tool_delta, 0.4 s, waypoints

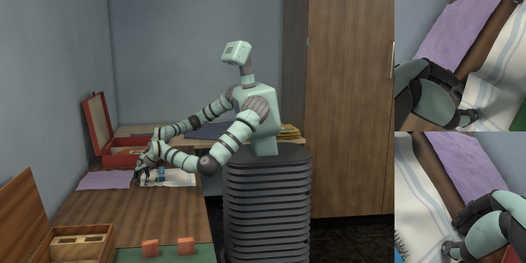R -290 613 1763, 1 100 0, -92 1 -40, 22, tips 13 22 104, 18 56 105, 3 56 105. L -280 613 1582, 0 100 0, 96 0 -28, 20, tips 13 -23 104, 17 -55 105, 4 -56 105. Base. Camera 625, -1 23 97, 100 3 0

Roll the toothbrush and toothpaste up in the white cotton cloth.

R500495503500500500490t500504500i500494500m500494500 L500506503500500500486t500493500i500509500m500508500 B500500500
